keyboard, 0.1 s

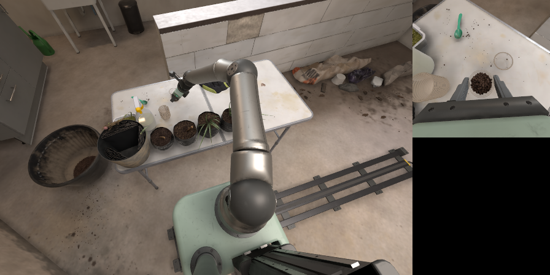R -189 778 739, -50 83 24, 43 0 90, 55. Base. Camera 1475, 0 86 50, 100 0 0

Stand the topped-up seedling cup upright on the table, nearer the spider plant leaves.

> d18 r5 w10 e3 x4
